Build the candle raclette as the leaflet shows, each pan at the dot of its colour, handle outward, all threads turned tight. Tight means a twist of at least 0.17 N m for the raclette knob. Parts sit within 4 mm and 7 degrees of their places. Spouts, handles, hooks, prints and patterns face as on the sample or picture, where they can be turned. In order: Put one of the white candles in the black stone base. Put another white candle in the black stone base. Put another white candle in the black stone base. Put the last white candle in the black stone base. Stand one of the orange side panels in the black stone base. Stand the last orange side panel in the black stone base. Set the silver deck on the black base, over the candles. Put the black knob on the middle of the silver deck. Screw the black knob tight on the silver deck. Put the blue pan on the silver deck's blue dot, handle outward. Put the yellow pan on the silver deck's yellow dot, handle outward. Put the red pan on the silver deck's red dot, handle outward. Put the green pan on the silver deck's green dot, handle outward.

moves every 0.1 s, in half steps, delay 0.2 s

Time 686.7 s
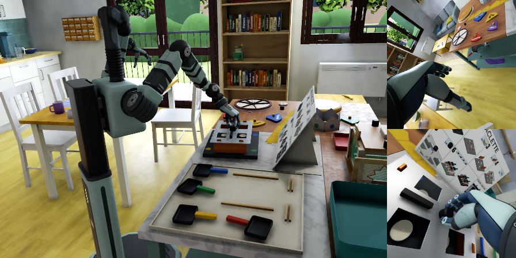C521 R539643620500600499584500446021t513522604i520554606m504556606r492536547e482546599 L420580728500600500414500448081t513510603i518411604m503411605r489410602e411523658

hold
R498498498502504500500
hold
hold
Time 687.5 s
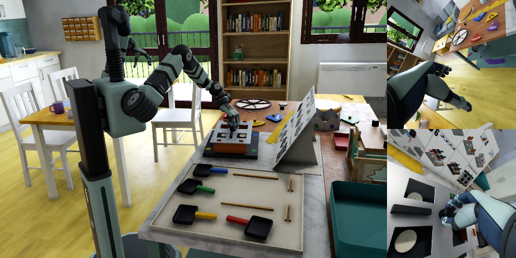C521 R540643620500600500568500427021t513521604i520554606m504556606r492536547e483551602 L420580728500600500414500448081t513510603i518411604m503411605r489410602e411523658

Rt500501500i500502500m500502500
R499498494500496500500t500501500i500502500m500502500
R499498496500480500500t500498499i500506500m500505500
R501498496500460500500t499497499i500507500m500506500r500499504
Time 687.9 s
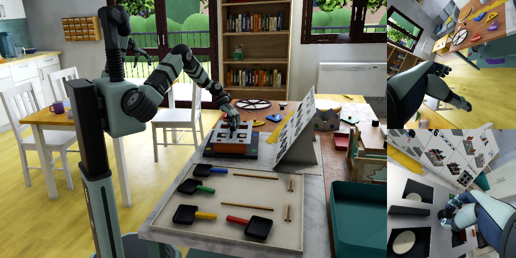C521 R540643619500600500568500426026t513517605i520556606m504557606r492536547e484550602 L420580728500600500414500448081t513510603i518411604m503411605r489410602e411523658

R501498496500434500500
R500500498500414500500t499498500m501502500r500499505
R498500500500402500500t499500500r500499504
R498500502502398500500t500501500r500499504
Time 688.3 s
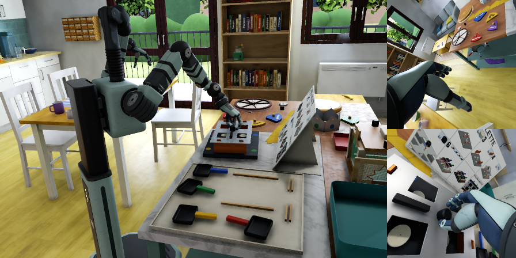C521 R540643619500600499586500450036t513514604i520562606m504563606r492535550e483545598 L420580728500600500414500448081t513510603i518411604m503411605r489410602e411523658

R500498502502398500500t500502500
R500498500500398500500
R498500500500398500500
R498498500502398498500
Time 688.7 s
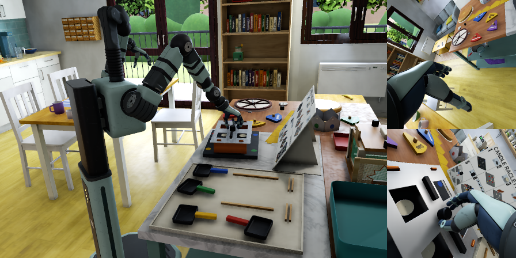C521 R540643619499600500599501513037t512514604i520563606m505563606r492534555e486538583 L420580728500600500414500448081t513510603i518411604m503411605r489410602e411523658

R498498500502398498500
R498498500500396500500
R496500501500396500500
R496500501500398500500
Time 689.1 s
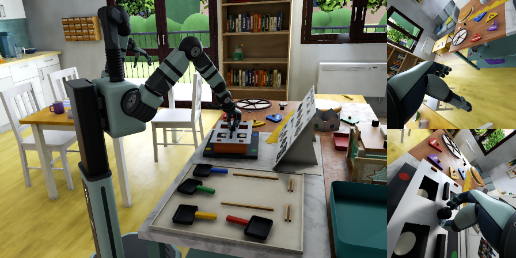C521 R540643620499600500555501584035t512515604i520563606m505563606r492534555e496541565 L420580728500600500414500448081t513510603i518411604m503411605r489410602e411523658

R496498499500400500500
R495498497500404500500
R495500497500418500500
R495500497500434500500
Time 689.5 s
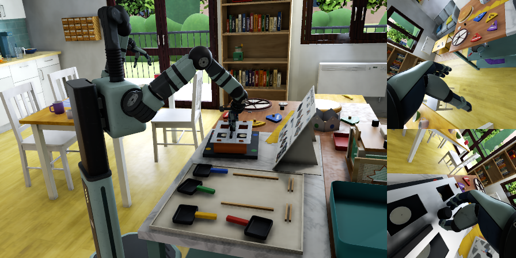C521 R539643620499600499480500598035t512515604i520563606m505563606r492534555e504550563 L420580728500600500414500448081t513510603i518411604m503411605r489410602e411523658

R497498497500454500500
R496498499500472500500
hold
R496500499500498500500
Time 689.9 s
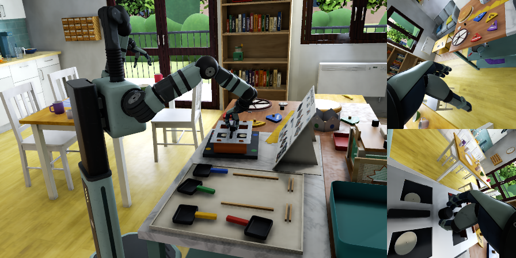C521 R539643620499600499435500576035t512515604i520563606m505563606r492534555e509560567 L420580728500600500414500448081t513510603i518411604m503411605r489410602e411523658

R498500498
hold
Rt500501500i500496499m500497499
Rt500505500i500493499m500494499
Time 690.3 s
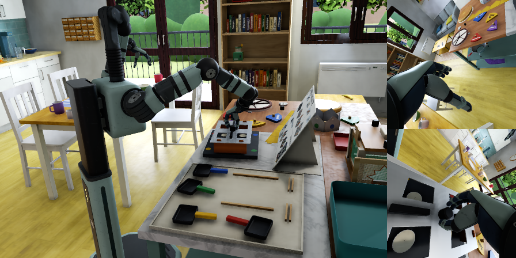C521 R539643620499600499431500572035t512515604i520563606m505563606r492534555e510561568 L420580728500600500414500448081t513510603i518411604m503411605r489410602e411523658

Ri500494500m500495500
R497500497i500496500m500496500
Rt500503500i500496500m500496500
Rt500503500i500495500m500497500
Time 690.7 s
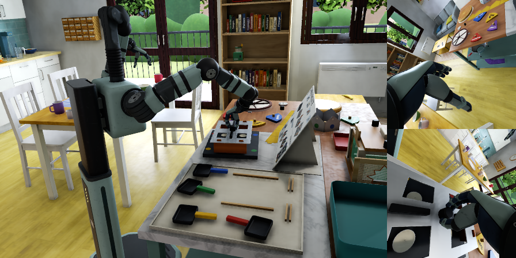C521 R539643620499600499431500572026t512519604i520557605m505558605r492534555e510561568 L420580728500600500414500448081t513510603i518411604m503411605r489410602e411523658

Rt500499500i499500500m500499500
Rt501506499i499497499m500497499
R498500498500502500500t501514497i499494498m500494498r500500498
R500500500500518500500t502518495i499491498m500491497
R498500500500540500500i499491498r500500497
R498498500500568500500t501518494i498490497m499490496
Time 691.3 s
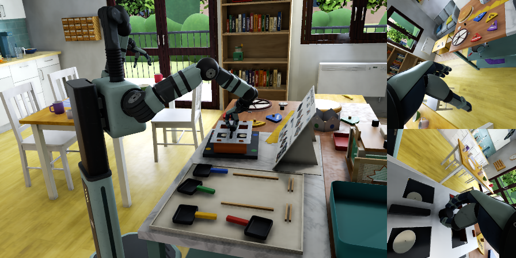C521 R539643620499600499433500574022t513522604i520555605m505556605r492534554e510561568 L420580728500600500414500448081t513510603i518411604m503411605r489410602e411523658

R498498500500588500500t501518495r500500498
R500500502500598500500r500500498
R500500502500600500500m500491497r500500498
R500498500500602498500e466456498
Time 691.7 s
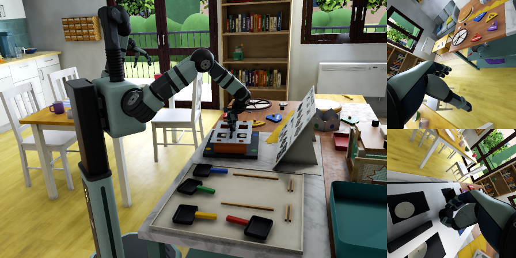C521 R539643620499600499481500598021t512522604i520554605m505556605r492534552e505552564 L420580728500600500414500448081t513510603i518411604m503411605r489410602e411523658

R502500500500602498500r500500498
R502500500500602500500
R502500498500602500500
R502500498500602500500r500501499
